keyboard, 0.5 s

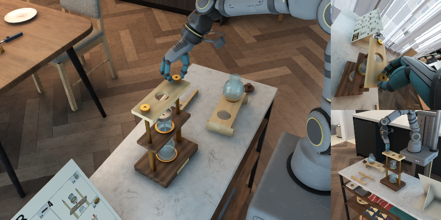R 2 538 701, 1 100 1, -94 1 -33, 18, tips 11 23 104, 17 54 104, 4 53 104. Base. Camera 843, -4 69 73, 100 5 0

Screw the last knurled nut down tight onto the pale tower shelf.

> a1 r1 e54 x15
